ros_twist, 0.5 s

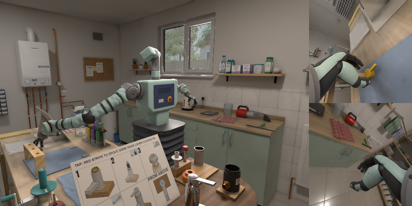R 31 -561 231, 0 0 -100, -72 -69 0, 40, tips 12 13 104, 18 66 105, 3 66 105. L 399 730 47, -8 23 -97, -94 -34 0, 39, tips 13 -13 104, 18 -65 105, 3 -65 105. Base. Camera -973 1001 571, 69 -70 -17, -71 -70 -1

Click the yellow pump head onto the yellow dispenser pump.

right_twist: {linear: {x: 0.000, y: 0.000, z: 0.000}, angular: {x: 0.00, y: 0.00, z: 0.00}}
right_gripper: {position: 0.040}
right_thumb: {thumb_x: 0.000, thumb_y: 0.000, thumb_z: 0.000}
right_index: {index_x: 0.000, index_y: 0.000, index_z: 0.000}
right_middle: {middle_x: 0.000, middle_y: 0.000, middle_z: 0.000}
left_twist: {linear: {x: 0.000, y: 0.001, z: -0.041}, angular: {x: 0.00, y: 0.00, z: 0.00}}
left_gripper: {position: 0.040}
left_thumb: {thumb_x: 0.000, thumb_y: 0.000, thumb_z: 0.000}
left_index: {index_x: 0.000, index_y: 0.000, index_z: 0.000}
left_middle: {middle_x: 0.000, middle_y: 0.000, middle_z: 0.000}
cmd_vel: {linear: {x: 0.000, y: 0.000}, angular: {z: 0.000}}
